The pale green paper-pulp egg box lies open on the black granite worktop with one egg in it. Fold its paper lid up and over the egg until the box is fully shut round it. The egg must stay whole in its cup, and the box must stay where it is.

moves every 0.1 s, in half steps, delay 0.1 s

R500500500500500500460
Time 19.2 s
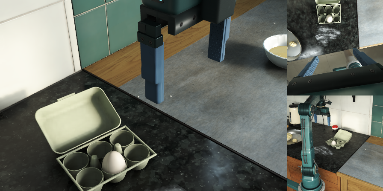C535 R511561350500600500568500573110

R495506510500500500460
R490514525500502503460
R482526546500504506500
R474538566498504507460
R467546580495504510460
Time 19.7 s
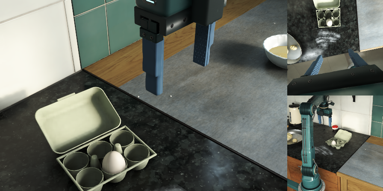C535 R508565357497600500569502572072

R465550587495504512460
R464552591496506514460
R462552590496506514460
R462550590496506514464
R461550591496506514500
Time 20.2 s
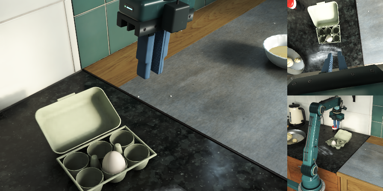C535 R498578381486599495572513569007

R462550590498506515500
R464552591498506515500
R462550590498504515500
R461552591496504517500
R462550587496506517500
